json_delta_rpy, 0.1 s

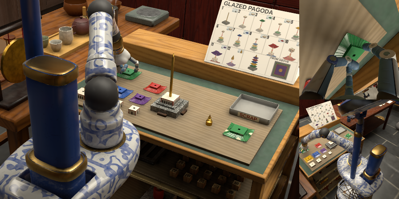R 655 286 837, 45 -1 -89, 89 1 45, 55, tips 0 16 116, 39 23 147, -39 23 147. Base. Camera -944 -722 1777, 76 42 -50, 50 -87 4

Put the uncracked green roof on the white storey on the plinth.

{"arm": {"position": {"x": 0.0, "y": -0.1, "z": -3.4}}}
